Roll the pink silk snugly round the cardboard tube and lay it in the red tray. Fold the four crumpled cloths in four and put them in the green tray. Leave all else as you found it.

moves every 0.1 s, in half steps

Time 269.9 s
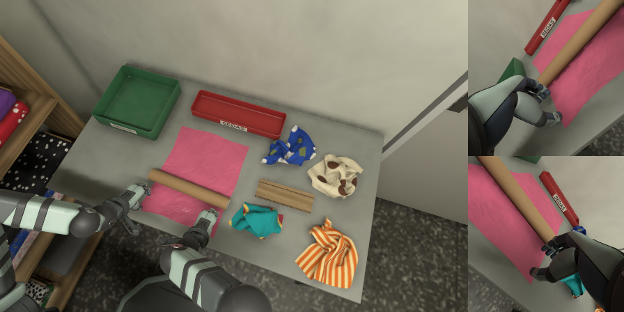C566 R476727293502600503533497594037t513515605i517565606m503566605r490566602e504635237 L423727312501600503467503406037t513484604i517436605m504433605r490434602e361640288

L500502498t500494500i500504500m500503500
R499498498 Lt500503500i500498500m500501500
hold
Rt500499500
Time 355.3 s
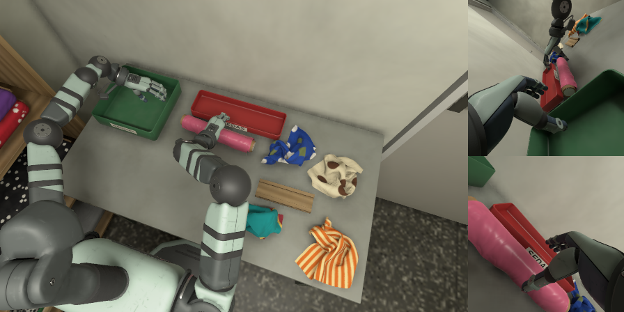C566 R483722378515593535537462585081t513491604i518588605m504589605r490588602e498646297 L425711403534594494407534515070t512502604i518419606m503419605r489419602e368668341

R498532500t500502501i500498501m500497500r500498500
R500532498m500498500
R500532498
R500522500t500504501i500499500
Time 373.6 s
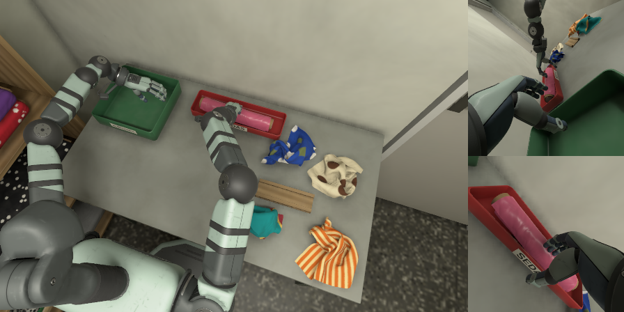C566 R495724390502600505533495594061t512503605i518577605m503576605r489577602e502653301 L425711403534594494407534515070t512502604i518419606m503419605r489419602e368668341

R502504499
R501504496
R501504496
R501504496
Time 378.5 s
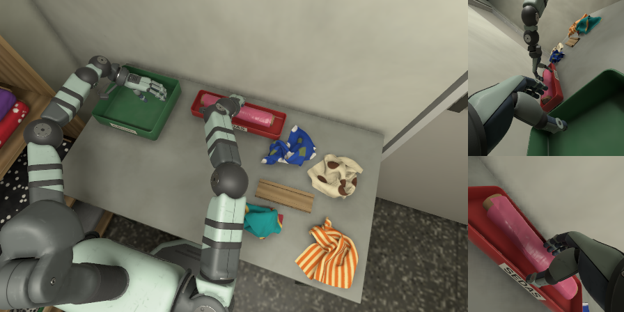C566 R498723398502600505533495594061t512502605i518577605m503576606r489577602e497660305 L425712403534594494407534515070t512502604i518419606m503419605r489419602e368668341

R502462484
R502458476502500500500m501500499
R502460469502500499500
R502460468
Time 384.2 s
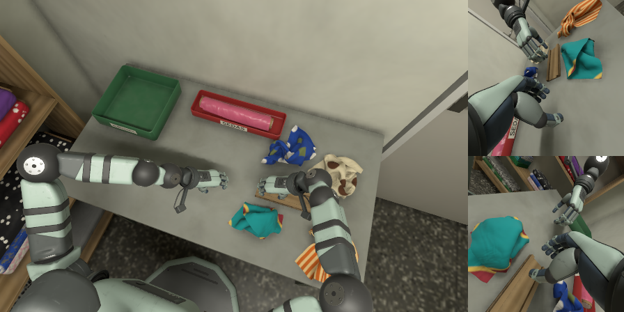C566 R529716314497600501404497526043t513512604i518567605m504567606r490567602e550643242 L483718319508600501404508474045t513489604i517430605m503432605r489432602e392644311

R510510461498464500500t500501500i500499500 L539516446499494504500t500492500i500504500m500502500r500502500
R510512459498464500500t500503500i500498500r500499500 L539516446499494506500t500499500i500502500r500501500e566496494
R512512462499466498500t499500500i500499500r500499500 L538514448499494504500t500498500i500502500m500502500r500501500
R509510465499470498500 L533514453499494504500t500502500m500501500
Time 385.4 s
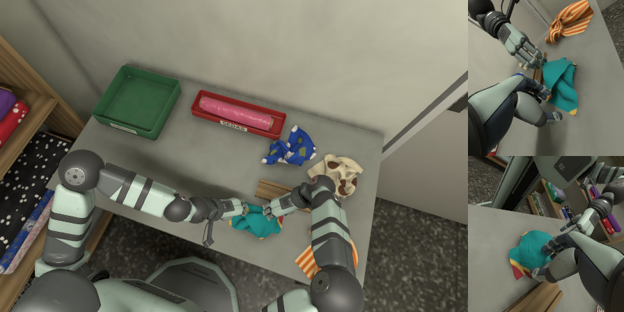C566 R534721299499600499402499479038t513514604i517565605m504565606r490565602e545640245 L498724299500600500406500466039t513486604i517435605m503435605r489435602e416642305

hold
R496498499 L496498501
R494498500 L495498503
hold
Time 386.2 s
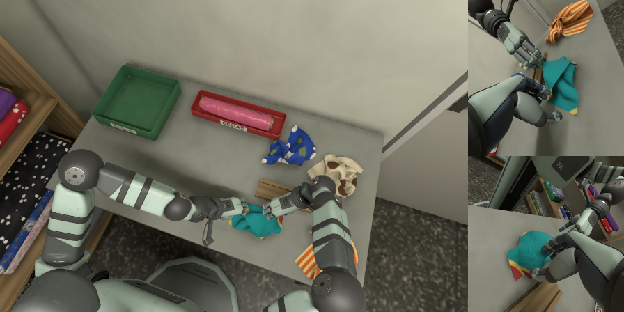C566 R534720299497600500402497482039t513514604i517565605m504565606r490565602e546640244 L498725299500600500406500467039t513486604i517435605m503435605r489435602e416642305

R506482493501518513500 L507510498500508498500
R508478492500522516500 L509512498500510498500
R509476490500524516500t500498500i500502500m500502500r500502500 L509514498500510500500
R506476491500526515500m500501500 L509512498500512500500
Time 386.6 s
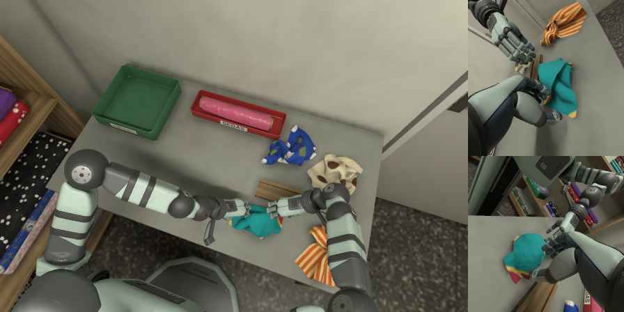C566 R536716298485599501401486499043t513512604i518567605m504568606r490568602e553643236 L501728299501600500403501474039t513486604i517435605m503435605r489435602e417644307

R506478491500526515500t500497500i500503500m500503500r500503500 L509512498502512499500
R509478490500524516500t500499500i500501500m500501500r500501500 L507514498500510498500
R509478488502524517500t500497500i500503500m500503500r500503500 L505514497500508500500
R509476488504524517500t500498500i500501500m500501500r500501500 L504514499500506500500
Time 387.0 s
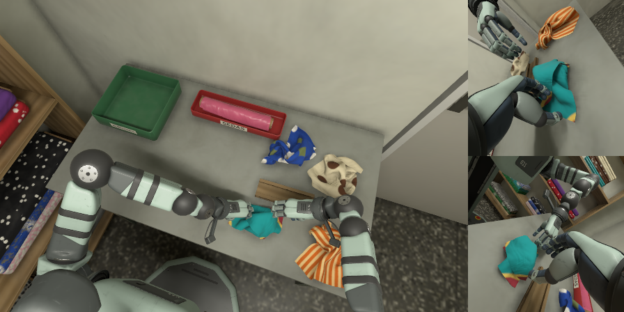C566 R538712296475597505404475515047t513510604i518569605m504569606r490570602e559648225 L502730299501600500402501480039t513486604i517435605m503435605r489435602e419647308

R512478485504524517500t500496500i500503500m500503500r500503500 L500514498
R513478483504524516500t500499500i500501500m500501500r500501500 L498514500
R513478483506524516500t500497500i500504500m500504500r500504500 L498512500
R513480483506524516500t500499500i500501500m500502500r500501500e519546443 L499512498
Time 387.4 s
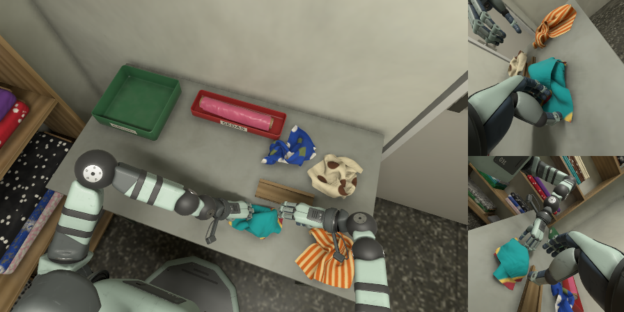C566 R541706293463592516414460533054t512506604i518573605m504573606r490573602e564655212 L503734299501600500402501482039t513486604i517435605m503435605r489435602e420649309

R510482484506522516500t500496500i500503500m500503500r500503500e515546448 L497512497
R508482485505518514500t500498500i500501500m500501500r500501500e511542457 L496512499
R505486489504514509500t500497500i500502500m500502500r500502500e506532469 L498508501
R502490492502510507500e503524480 L498504501
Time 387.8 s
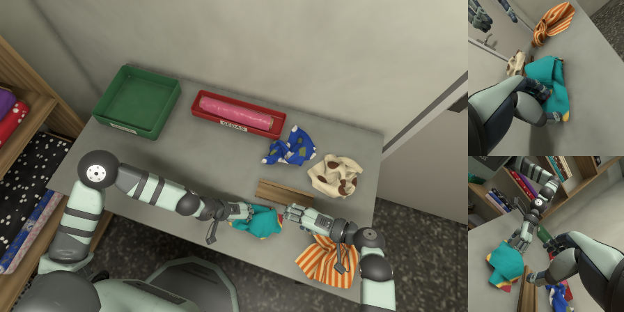C566 R543703290458587524424451542058t512504605i518575605m504575606r490575602e566664202 L503736299501600500402501482038t513486604i517435605m503435605r489435602e420651310

Rt500499500 L496502499
R499498498i500501500r500501500
L498500500
hold
Li501501500
L498502500
L498504500
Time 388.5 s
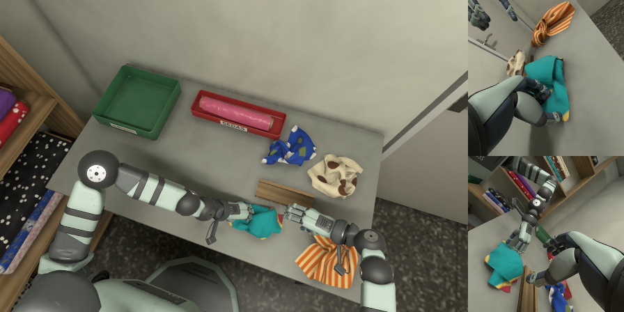C566 R543703290457587525425450543060t512503605i518576605m504575605r490576602e566666200 L503737299501600500402501482038t513486604i518435605m503435605r489435602e420651310

hold
L497504497
Li499501501
L496506499
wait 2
Li500499500
hold
L494506499
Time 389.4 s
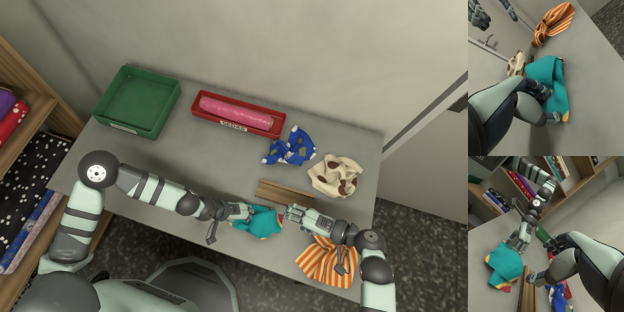C566 R543703290457587525424450543060t512503605i518576605m504575605r490576602e566666201 L503737299502600500402502482038t513486604i518436606m503435605r489435602e420651310

L494500499500504502500
L495496497500510502500t500499500i500501500m500501500r500501500
L495490495501514502500t500496500i500504500r500505500
L494484492501518502500t500499500i500502500m500501500r500501500
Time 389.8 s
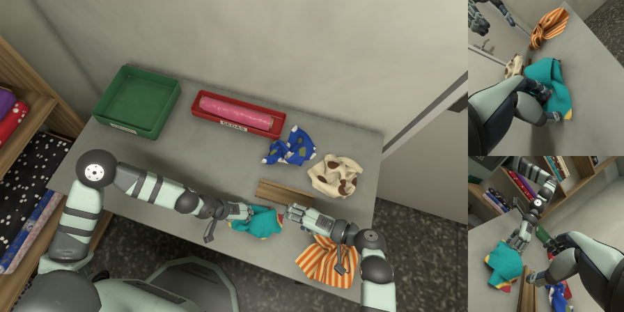C566 R543703290457587525424450543060t512503605i518576605m504575605r490576602e566666201 L502736298501600501401501490035t513484604i517437606m503436605r489437602e419651310

L494484492500526502500m500501500
L494490492500530502500r500499500
L495496495500530500500
L496498493500530500500t500499500m500501500r500501500
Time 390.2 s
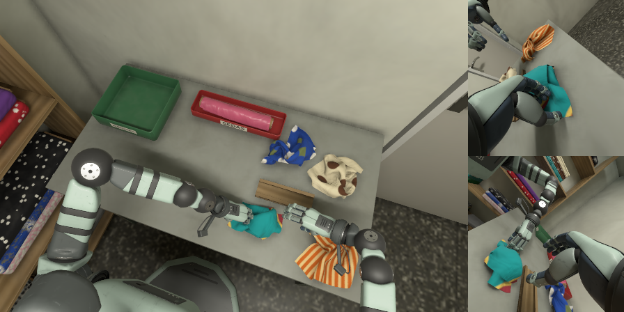C566 R543703290457587525424450543060t512503605i518576605m504575605r490576602e566666200 L502734297500600500401500512035t513485604i517437606m503437605r489436602e417650311

L496502493500530500500
L498506493500526500500
L497510495500514500500
L497512495
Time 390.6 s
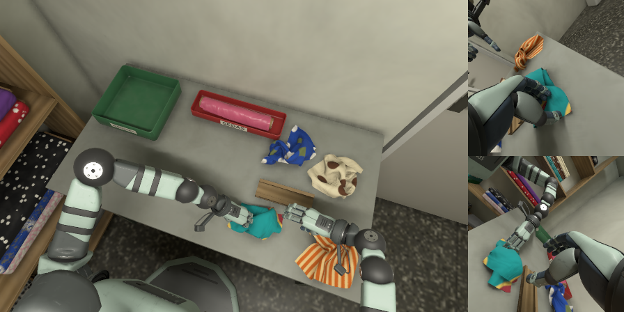C566 R543703290457587525424450543060t512503605i518576605m504575605r490576602e566666200 L501736296500600500404500527034t513484604i517437606m503438605r489437602e417652311

L499512498
L499508498
hold
L496504499
hold
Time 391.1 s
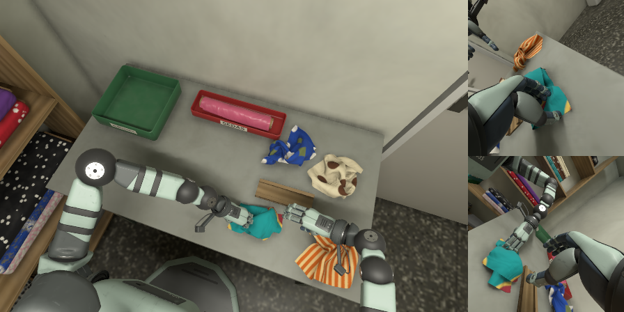C566 R543703290457587525424450543060t512503605i518576605m504575605r490576602e566666200 L502737296501600500404500527034t513484604i517438606m503438605r489437602e418653312

Li501500500m500499501
hold
hold
L496506499m500498500
Li500499499
hold
Li500499500
Lm499498501
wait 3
L496498499m500497502
L496492499
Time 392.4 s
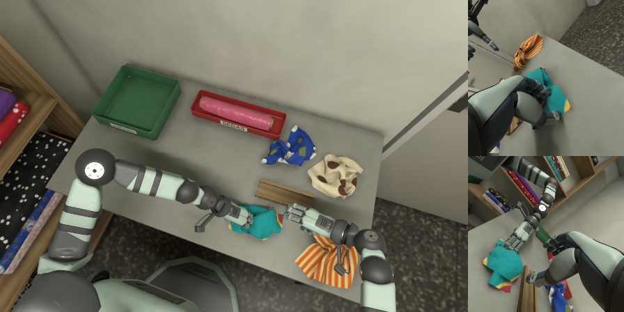C566 R543703290457587525424450543060t512503605i518576605m504575605r490576602e566666201 L501737296500600500404500527035t513484604i518437605m503437606r489437602e417653312

L496482499i500500501
L495472497m500499500
L495470497i500501500m500501499
L496470499m500502499
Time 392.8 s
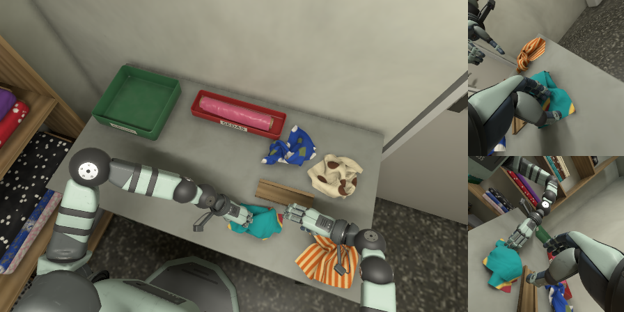C566 R543703290457587525424450543060t512503605i518576605m504575605r490576602e566666200 L501731295500600500404500527035t513484604i518438606m503436606r489437602e416650311

L496470499
L496472499
L497478497
L497486497
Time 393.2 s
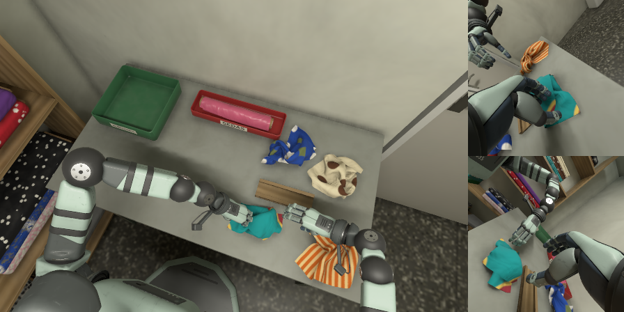C566 R543703290457587525424450543060t512503605i518576605m504575605r490576602e566666200 L501726295500600500404500527034t513484604i518438605m503437606r489437602e414646309

hold
hold
hold
L496500499500494500500
L496500501500484498500
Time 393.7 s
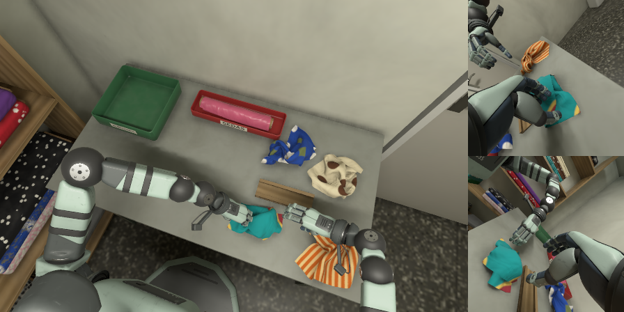C566 R543703290457587525424450543060t512503605i518576605m504575605r490576602e566666200 L501726295500600500403500526034t513484604i518438605m503437606r489437602e414646309

L497500503500474498500
L497502503500466500500
L496502501500464500500
L498502501500464498500
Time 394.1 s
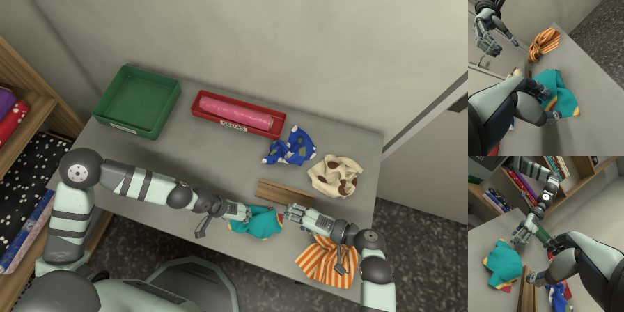C566 R543703290457587525424450543060t512503605i518576605m504575605r490576602e566666200 L500726296500600500400500502034t513484604i518438605m503437606r489437602e414644308

L497502503500464498500
L495502503500464500500e517496492
L495502503500464500500
L495502503500464500500
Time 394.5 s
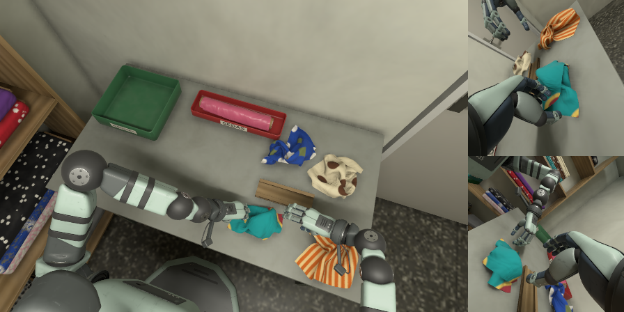C566 R543703290457587525424450543060t512503605i518576605m504575605r490576602e566666200 L500727297501600501404501474034t513484604i518438605m503437606r489437602e418642305

L498502501500464500500
L498502501500464500500
L498504501500464498500
L495502503500464498500
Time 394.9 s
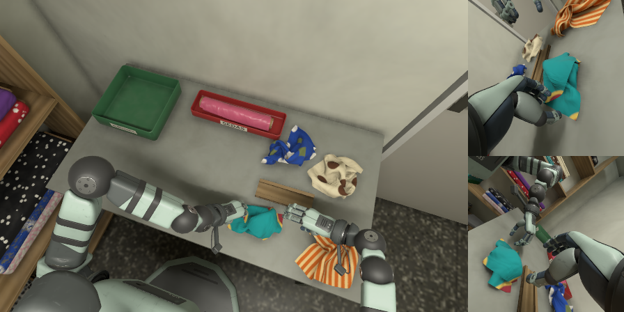C566 R543703290457587525424450543060t512503605i518576605m504575605r490576602e566666201 L500728298501600501415501448034t513484604i518438605m503437606r489437602e424640300

L495502503500464500500
L497502503500464500500m500501500
L498502501500464500500
L496504501500464500500
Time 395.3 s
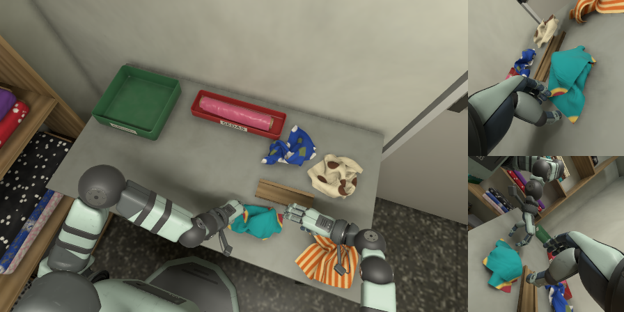C566 R543703290457587525424450543060t512503605i518576605m504575605r490576602e566666201 L499729299500600501432501426034t513484604i518438605m503438606r489437602e431639295

L495506503500464500500
L497506503500466498500
L498512501500476498500
L498520500500490500500
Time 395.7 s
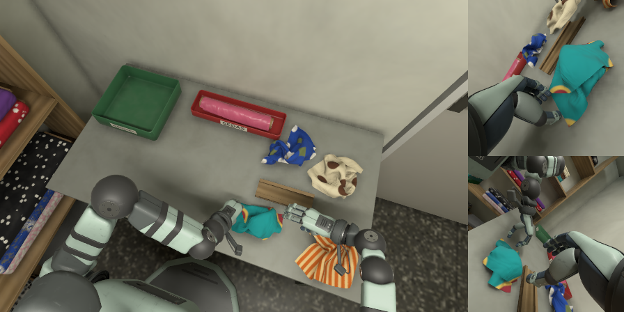C566 R543703290457587525424450543060t512503605i518576605m504575605r490576602e566666201 L499731300501600501452501412034t513484604i518438605m503438606r489437602e438640290

L500524500
L500524498500500500500
L499518498
L499510498
